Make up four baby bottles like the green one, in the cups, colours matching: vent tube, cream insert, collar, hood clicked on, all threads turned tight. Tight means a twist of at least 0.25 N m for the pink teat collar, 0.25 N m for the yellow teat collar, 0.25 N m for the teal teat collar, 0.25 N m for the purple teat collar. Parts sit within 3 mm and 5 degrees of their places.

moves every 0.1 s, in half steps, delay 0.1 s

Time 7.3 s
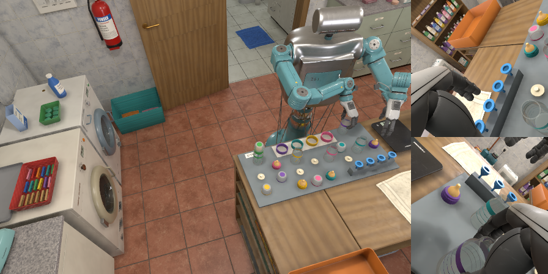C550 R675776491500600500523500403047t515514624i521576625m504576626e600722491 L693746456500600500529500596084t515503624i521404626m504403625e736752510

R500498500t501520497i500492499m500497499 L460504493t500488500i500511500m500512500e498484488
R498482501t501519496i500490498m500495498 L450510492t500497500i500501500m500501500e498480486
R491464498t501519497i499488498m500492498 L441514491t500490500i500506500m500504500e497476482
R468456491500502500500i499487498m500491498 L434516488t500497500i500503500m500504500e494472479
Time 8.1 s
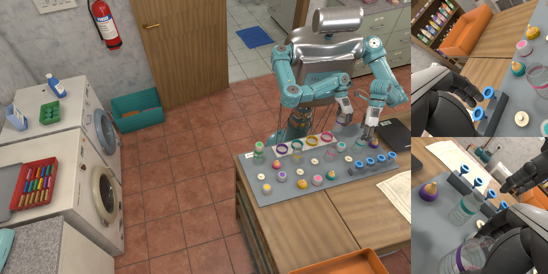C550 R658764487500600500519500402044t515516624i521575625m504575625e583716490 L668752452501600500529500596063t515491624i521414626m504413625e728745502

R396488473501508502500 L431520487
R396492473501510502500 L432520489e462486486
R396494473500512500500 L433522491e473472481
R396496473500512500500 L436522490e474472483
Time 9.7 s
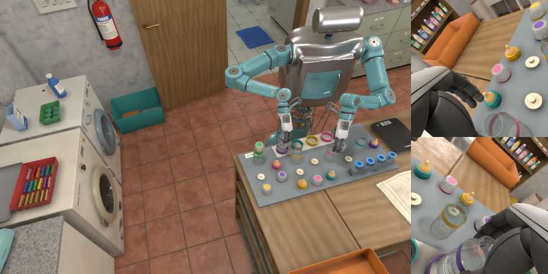C550 R583767466500600500497500400044t515516624i521575625m504575625e522713531 L640763447500600500529500596063t515492624i521414626m504414625e710741498

hold
hold
R504510499 L500516500
R505522496 L501534502
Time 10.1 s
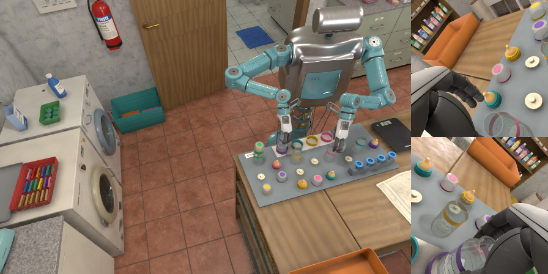C550 R583767466500600500497500400044t515516624i521575625m504575625e522714531 L640764447500600500529500596063t515492624i521414626m504414625e710741498

R503530497 L501548502
R501528498 L500552500
R500526500 L500546500
R500522500 L500534500
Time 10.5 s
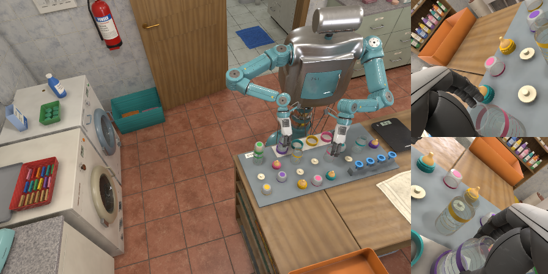C550 R584774465500600500497500400044t515516624i521575625m504575625e523716530 L640775447500600500529500596063t515492624i521414626m504414625e711746501

R500514500 L500518500
hold
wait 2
R500502500t500510498i500494499m500497499 Lt500495500i500504500m500505500
R500500500t500501500i500500501m500500501 L500502500
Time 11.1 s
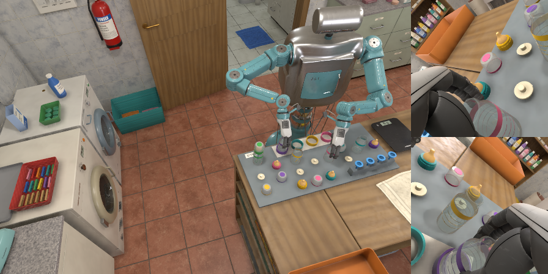C550 R583775465500600500497500400044t515516624i521575625m504575625e523717530 L640776447500600500529500596063t515492624i521415626m504414625e711747501

Rt500499500i500501500m500501500 Lt500495500i500504500m500505500
Rt500499500i500502500m500502500 Lt500496500i500505500m500505500
Rt500498500i500502499m500502499 Lt500496500i500505500m500505500
Rt500498500i500503500m500503500 Lt500496500i500505500m500505500
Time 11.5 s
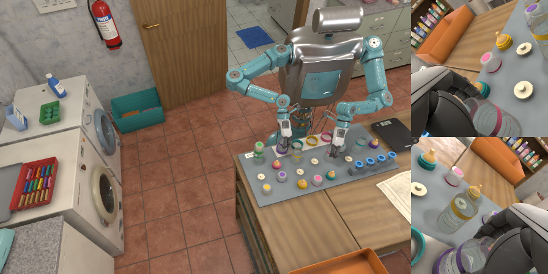C550 R583775465500600500497500400048t514513624i521577626m504577625e523717530 L640776447500600500529500596051t516486624i521420626m504421625e711748501

R500492500t500493500i500508500m500508500 Lt500496500i500505500m500505500
R500480500t501495500i500508500 Lt500498500i500502500m500501500
R500468500 Lt500490499i500506499m500502499
R502462501 L500498500t501483497i500509498m500504498
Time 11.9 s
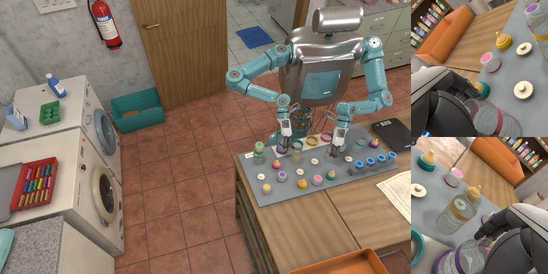C550 R583771465500600500497500400062t515508624i521585625m504585625e523715530 L640776447500600500529500596047t515485625i521424626m504424626e711748501

R510452497 L501486502t501481497i500511498m500506499
R515446495e507476483 L502472508t501480497i500513498m500507499
R524442495 L506468527
R530442495 L513470550m500507498
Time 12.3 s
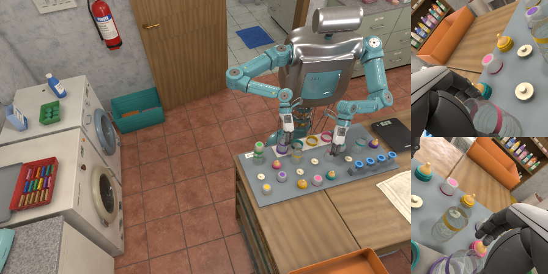C550 R586761464500600500497500400062t515508624i521586625m504585625e524711527 L641773448500600500529500596044t515483624i522424625m504424625e712747501

R530444495 L518470574e531502505
R527448494 L522470589e543486498
R523458493 L523474598e545472489
R519468494 L524478593e533482492
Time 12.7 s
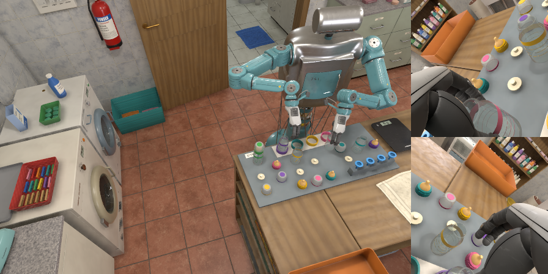C550 R592749463500600500497500400062t515508624i521586625m504585625e528707521 L645766467500600499529501596044t515484625i522424626m504424625e720745500

R513482496 L519486578e519496501
R510494499 L514496561e513496500
L509512537e514490498
R502502499 L504522513e512496498
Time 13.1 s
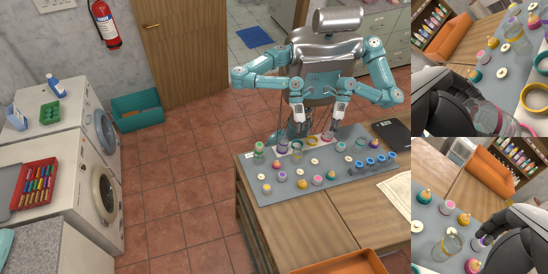C550 R595747463500600500497500400062t515508624i521586625m504585625e529706519 L648765481500600499529501596044t515484625i522424626m504424625e723743500

L501516502e507502502
Lt503481496i499513497e502502501
hold
hold
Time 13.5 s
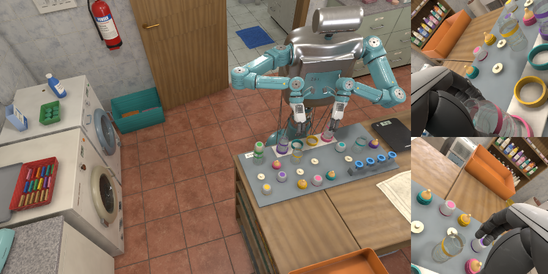C550 R595747463500600500497500400062t515508624i521586625m504585625e529706519 L648767481500600500529500596044t516484624i521424625m504425625e724744501

L500512500
L499522502
L499528502
L500528500
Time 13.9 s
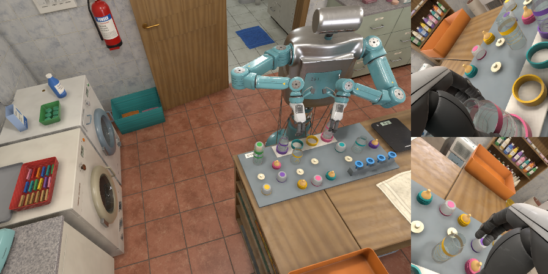C550 R595747463500600500497500400062t515508624i521586625m504585625e529706519 L648770481500600500529500596044t516484624i521424625m504425625e725745502

L500526500
L500520500
L500512500
Lt500481496
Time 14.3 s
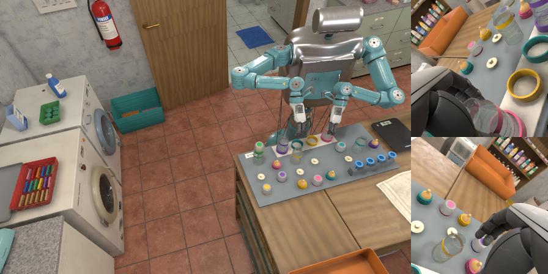C550 R595747463500600500497500400062t515508624i521586625m504585625e529706519 L648775481500600500529500596044t516484624i521424625m504425625e726748503

hold
hold
R510498493t500507500i500494500m501495500 Lt501490499i499506499m500503499
R523498485 L500498500t501500500i500499500m500501500
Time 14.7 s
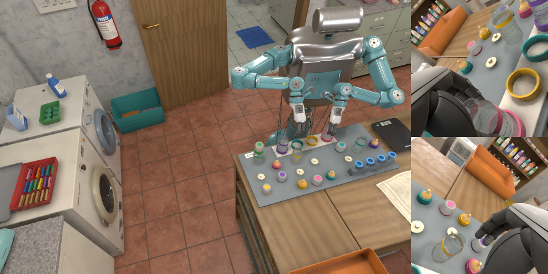C550 R595747463500600500497500400062t515508624i521586625m504585625e530706518 L648775481500600500529500596044t515484624i521424625m504425625e726748503

R539502478500498500500m500495500 Lt501501500m500499500
R550508472500496500500t500501500i500499500m500499500 Lt500501500i500499500m500498500
R561514465500496500500t500507500i500495500m500498500 Lt500501500i500498500m500498500
R568518461500494500500t499500500i500499500m500499500 L500496500t500502500i500497500m500497500
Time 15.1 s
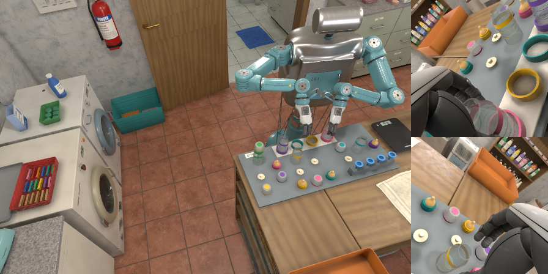C550 R604748458500600501499501400051t515514624i521580625m504580625e538706509 L648775481500600500529500596049t516486624i521422625m504423625e726747503

R571520458498492501500t500507499i500495499m500497499 L502482499t500507500i500492500m500492500
R573522457498492501500t500499500i500501500m500499500e562504455 L506466498t499506500
R573522457500492500500i500501500e563504458 L519450494
R573522457499490498500e566508462 L538440489
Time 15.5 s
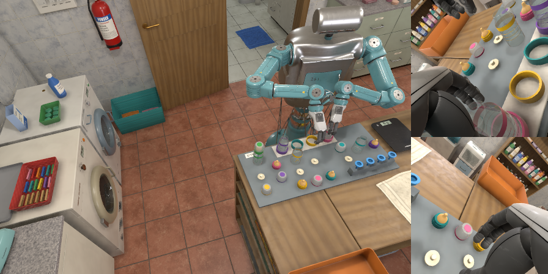C550 R619752449499600501504501400044t515518624i521577625m504578625e552708499 L649770481500600500529500596061t516492624i521415625m504416625e726745501

R573524459499488498500 L561440480
R573522459498488499500t500499500 L578446475e571464508
R573522457498488501500 L588454472e583466519
R573522457498490501500 L592462473e584472529
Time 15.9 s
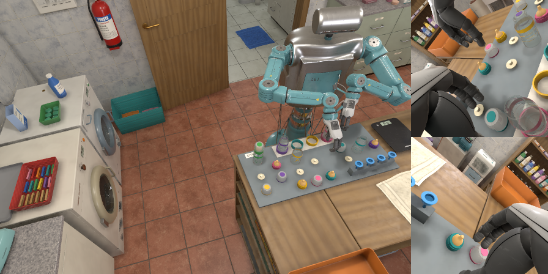C550 R637757439499600500514501401047t515516624i521578625m504578625e567710493 L665756476500600500529500596063t515492624i521414625m504415625e740737503

R573524457499490498500 L593468470e584476536
R571526458499492498500 L595472470
R570526460498494501500 L595472470
R568524463498494501500 L593474470
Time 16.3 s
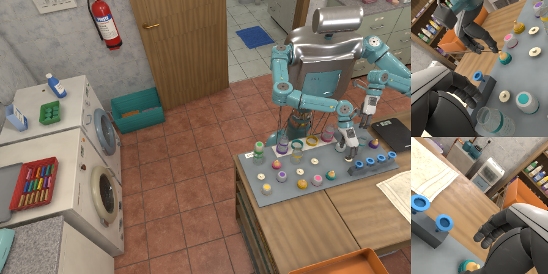C550 R651762431500600501519501402047t515516624i521578625m504578625e584713490 L683751470500600500529500596063t515492624i521414625m504415625e757732512

R559522466 L586480474
R550522471499496498500 L575486478
R535520479 L557492481
R523516487 L538498487
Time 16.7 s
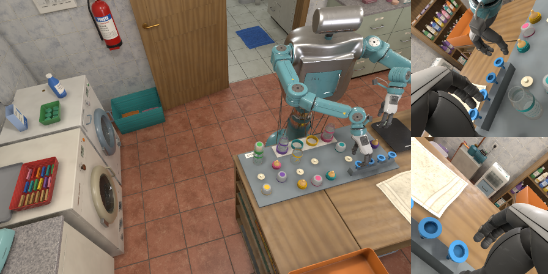C550 R664768424500600501523501403047t515516624i521578625m504578625e599716490 L702747465500600500529500596063t515492624i521414625m504415625e767729521

R510508493 L519502494
hold
hold
hold
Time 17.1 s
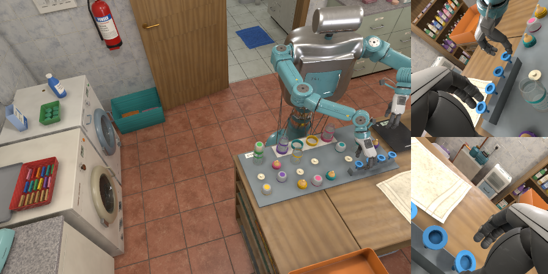C550 R665769423500600500523500403047t515516624i521578625m504578625e601717491 L705747464500600500529500596063t515492624i521414625m504415625e768728523

R498516501
R496530499
R496532499
R498526501t500503500i500498500m500497500
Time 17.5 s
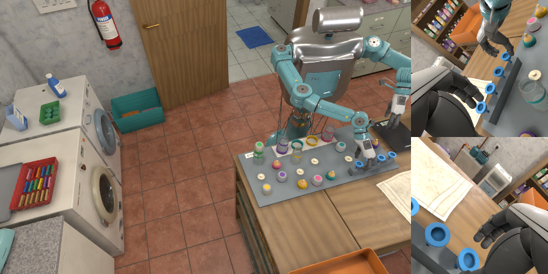C550 R665773423500600500522500403047t515516624i521578625m504578625e601719491 L705747464500600500529500596063t515492624i521414625m504415625e768728523

R500518500t500505500i500495500m500495500
R500508500m500495500
Rt500504500i500496500m500495500
R500500500t500504500i500496500m500495500
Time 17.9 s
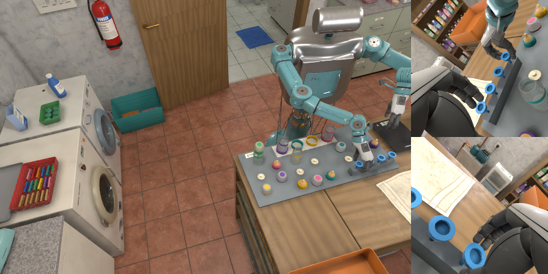C550 R665776423500600500523500403037t515521624i521573625m504573625e601721491 L705747464500600500529500596063t515492624i521414625m504415625e768728523

Rt500504500i500496500m500495500
Rt500504500i500496500m500495500 L499500498t500496500i500503500m500503500
Rt500504500i500496500m500495500 L493500492t500494500i500506500m500505500
R500496500t500505500i500496500m500495500 L486500481t500494500
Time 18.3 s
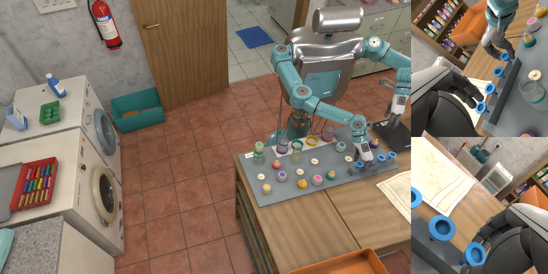C550 R665776423500600500522500403029t515524625i521569625m504568625e601721491 L704747464500600500529500596060t515491624i521416625m504416625e768728522

R500480500t500501500i500501500m500499500 L478508469t500495500i500505500m500505500
R500462500t500503499i500500499e494474495 L473516460t500498500i500501500m500501500
R500444500 L467522451t500498500i500501500m500501500
R498436501t500504499i500498500m500498499 L461528445t500501500
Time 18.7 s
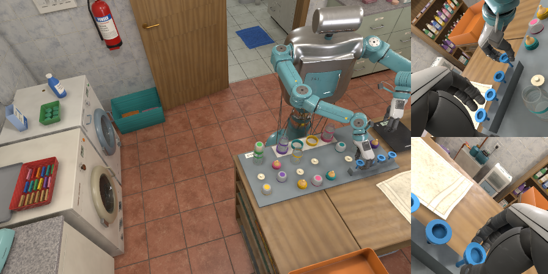C550 R665768423500600500522500403028t516525624i521569625m504567626e600716491 L699750455500600500529499596050t516485624i521421625m504421625e761731515

R486446508m500497499 L458532442t500498500i500502500m500501500
R470462517 L458536442t500499500m500502500
R445470527500502500500 L458536442t500497500m500501500
R426472539500506500500e406482501 L458536442t499500500
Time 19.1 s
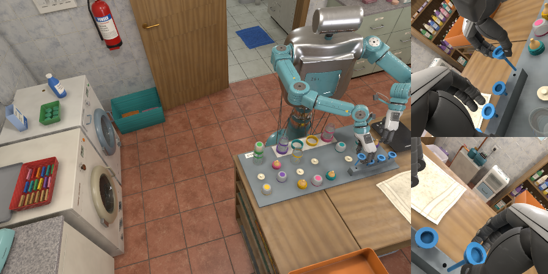C550 R660760425500600500522500403027t516525624i521568625m504567625e590712489 L691756444500600501529499596047t516484624i521422625m504422625e750734508

R412474547500508500500e396480508 L459534441
R404474549502508499500 L463534444
R403474552502508501500 L467532453
R403474552502510501500 L473530464
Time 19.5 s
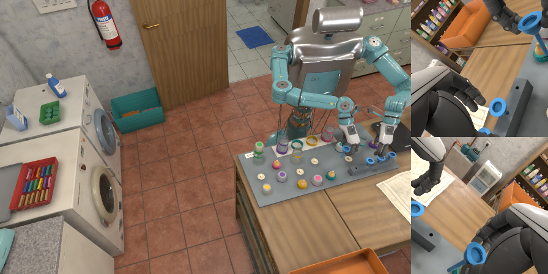C550 R639753437500600499516499401027t516525624i521568625m504566625e568709493 L682765431500600501529499596047t515484624i521423625m504422625e740736502

R403476552502512501500 L482524474
R401476553502514499500e413486543 L489520484
R401476553502514499500e413482551 L496512493
R401478553502512501500
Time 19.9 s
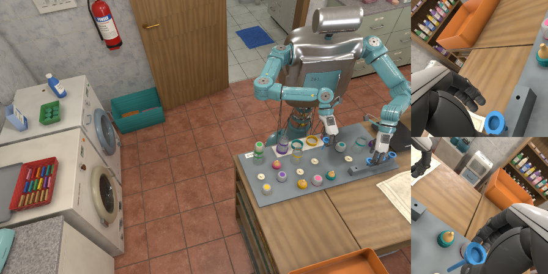C550 R618748447501600500507500400027t516525624i521568625m504566625e548706502 L679769427500600500529500596047t515484624i521423625m504422625e736737501

R403478552501512502500
R403480552501510502500
R404480549502508499500
R408484548502506499500
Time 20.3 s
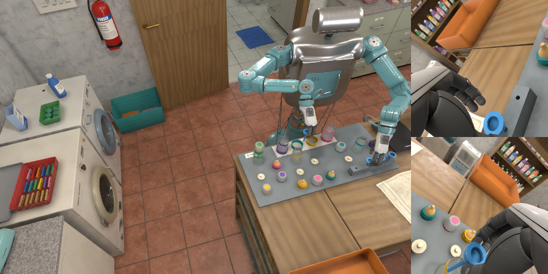C550 R597743458500600499500499400027t516525624i521568625m504566625e531705517 L679769427500600500529500596047t515484624i521423625m504422625e736737501

R423488542502504501500
R440496530502504501500
R465508517
R486520508
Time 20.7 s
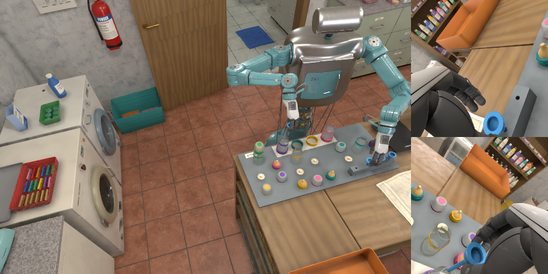C550 R583742465500600500497500400027t516525624i521568625m504566625e523706529 L679769427500600500529500596047t515484624i521423625m504422625e736737501

R495516504
R498506501
hold
hold
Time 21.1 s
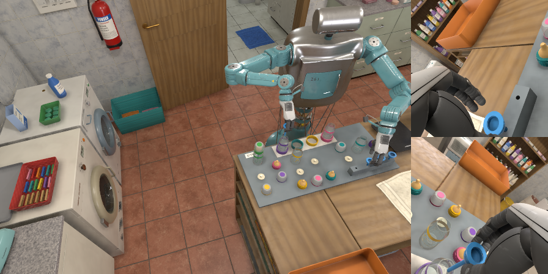C550 R583744466500600500497500400027t516525624i521568625m504566625e522707530 L679769427500600500529500596047t515484624i521423625m504422625e736737501

R501516498e500498500 L499514498
R503532497 L498528499
R502548499 L498532501
R500558500 L500526500t500497500i500502500m500503500
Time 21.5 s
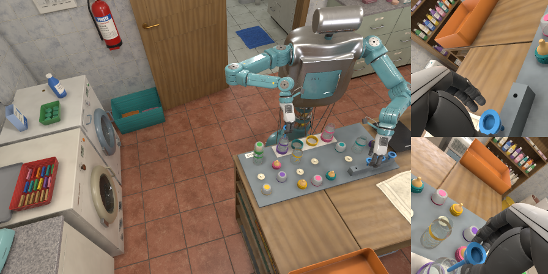C550 R583752465500600501497501400027t516525624i521568625m504566625e522708530 L679774427500600500529500596047t515484624i521423625m504422625e735739502

R500560500 L500516500t500495500i500505500m500505500
R501556502 L500506500
R501546502 L500502500t500496500i500505500m500505500
R500532500t499502500 Lt500496500i500505500m500505500
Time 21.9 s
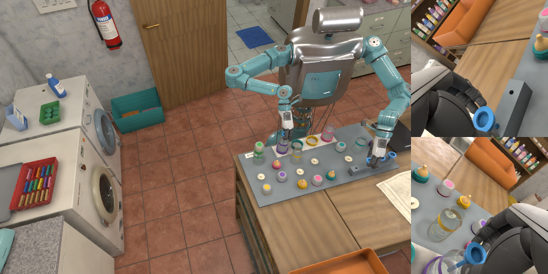C550 R583763465500600501497501400027t516525624i521568625m504566625e522712530 L679776427500600500529500596036t515479624i521428625m504428625e735740502

R499520498t500501500i500499500m500499500 Lt500496500i500505500m500505500
R500514500t500499500i500501500m500501500 Lt500496500i500505500m500505500
R501514502500500500500t500499500i500502500m500503501 Lt500496500i500505500m500505500
R501516502t500499500i500503500m500504501 L499498498t500500499i500502500m500505500
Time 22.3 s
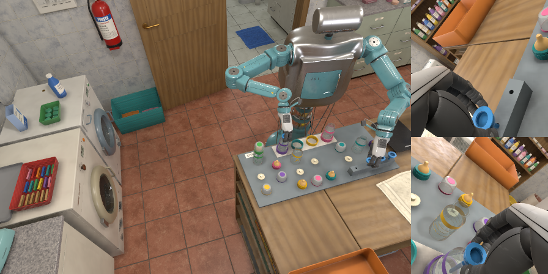C550 R583764465500600499497499400029t515523625i521569625m504565624e522713530 L679775427500600500529500596028t515476625i521433626m504433625e735740502

Rt500498500i500503500m500505502 L499482498t500497500m501500500e505486494
Rm500506503 L499462498t500496499
R501504502t500492500i500507500m500515503 L500444500m500499500
R501494502t500485499i500512500m500524503 L498436501m500500499
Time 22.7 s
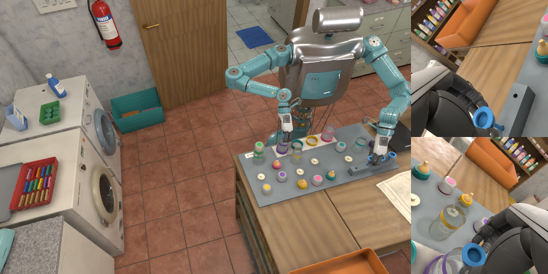C550 R583764465500600499497499400039t515518625i521575625m504571624e522713530 L679766427500600500529500596028t515475624i521433626m504432626e736736501

R503482497502498499500i500513500m500529501 L495446510m500501499
R507472489502496499500t500492500m500518500 L486458523
R515472479500492500500m500501499e511484480 L475464543
R522480468500488500500m500494500 L464466563
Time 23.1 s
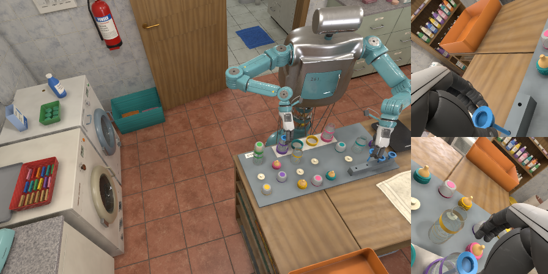C550 R586759462500600500501500400066t515507624i521586625m504591625e523711528 L675757433500600500529500596028t515475624i521433626m504432625e736733499

R528490460500484500500m500493500 L458468577
R531498455500480500500 L453466587
R532504455500478500500 L450466590
R531508457500480500500 L450466590e478490490
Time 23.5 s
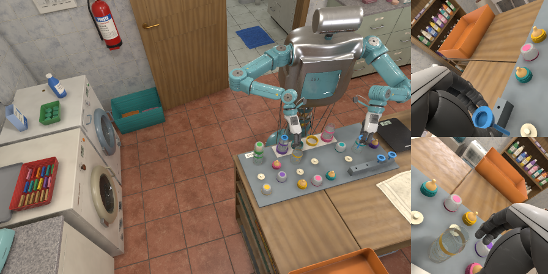C550 R592759453499600501516501401063t515507625i521586625m504586625e528711521 L664750452500600499529501596028t515475624i521433626m504432625e735733499

R528510460498486499500 L448468591e471486486
R522512468499490498500 L448468593t501499500i500502499e468474483
R515512479500494500500 L450470590e470452478
R509512487 L452472585e472434477
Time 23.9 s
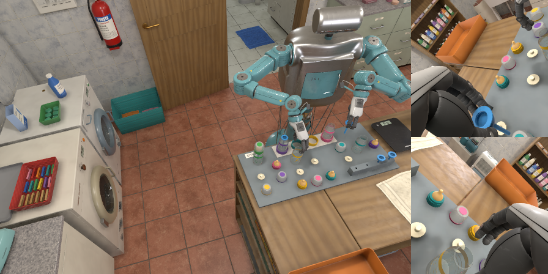C550 R597762447500600501522501403063t515507625i521586625m504586625e533712515 L654743471500600499529501596028t516476624i521433625m504433625e728727495

R505508494 L461482572e476434482
L468492555e478444488
L483508532e492466494
L493518512e502488499
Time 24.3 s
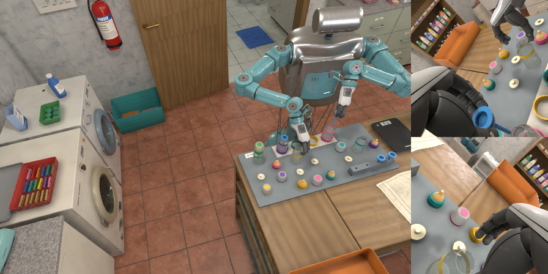C550 R597762446500600500522500403063t515507625i521586625m504586625e533713514 L648743481500600500529500596028t516476624i521433625m504433625e724715492

L499514502e504498501
R500502500
hold
hold
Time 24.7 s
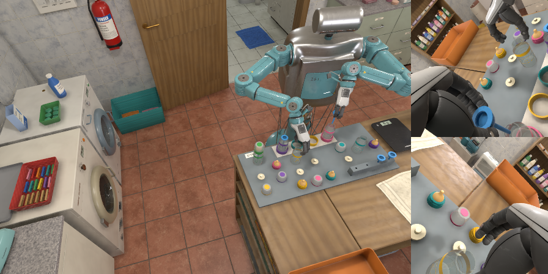C550 R597763446500600500522500403063t515507625i521586625m504586625e533713515 L648744481500600500529500596028t516476624i521433625m504433625e725715492

R500516500 L499516498e504496501
R498532501 L499532498e509494502
R498546501 L500548500e511508503
R500552500 L500558500e507524504
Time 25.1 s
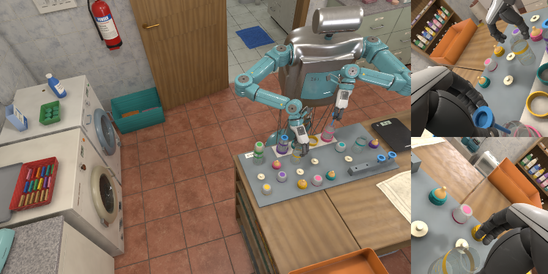C550 R597768446500600500522500403063t515507625i521586625m504586625e533715515 L648750481500600500529500596028t516476624i521433625m504433625e726715493

R500546500 L500562500
R500534500 L502558499
R500518500 L500544500
L500532500t499498500i500501500
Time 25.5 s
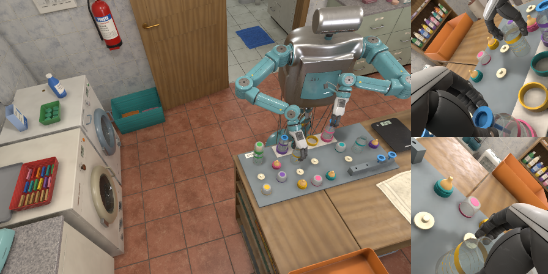C550 R597776446500600500522500403063t515507625i521586625m504586625e534719515 L648763481500600500529500596028t516476624i521433625m504433625e727722494

L500520500t500499500
L500514500t500501500i500499500m500499500
L500510500i500499500m500498500
L500510500t500502500i500497500m500497500
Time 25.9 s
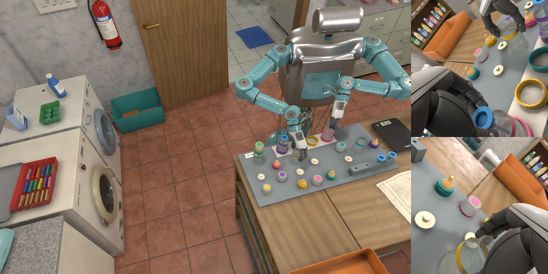C550 R597776446500600500522500403063t515507625i521586625m504586625e534719515 L648765481500600500529500596030t515477624i521432625m504432625e727724494

L500510500t501503500i500497500m500497500
Lt501505500i500493500m500493500
Lt500508500i500490500m500491500
Lt500505500i500493500m500493500
